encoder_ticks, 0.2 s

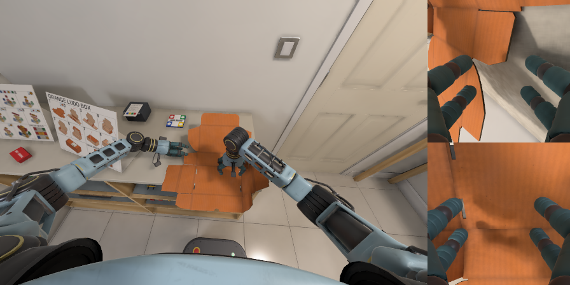R joints 37 14 -54 89 38 -101 -38, 446 -51 844, -1 -1 -100, -1 100 -1, 70, tips 19 -43 131, 19 43 131, -19 43 131, -19 -43 131. L joints 38 51 -61 75 123 -48 -114, 528 192 851, 25 -77 -59, 30 64 -71, 51, tips 19 34 131, 19 -34 131, -19 -33 131, -19 33 131. Torso joints 753. Base. Head 4 52. Camera 130 8 1446, 62 4 -79, 7 -100 0
2469,2208,1431,3058,2477,902,1615,70,19,-43,131,19,43,131,-19,43,131,-19,-43,131,2486,2633,1356,2904,3447,1507,752,51,19,34,131,19,-34,131,-19,-33,131,-19,33,131,753,0,0,2048,2093,2636

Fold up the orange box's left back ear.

2450,2204,1415,3010,2458,966,1595,70,19,-43,131,19,43,131,-19,43,131,-19,-43,131,2481,2618,1364,2881,3462,1491,729,51,19,34,131,19,-34,131,-19,-33,131,-19,33,131,753,0,0,2048,2093,2636
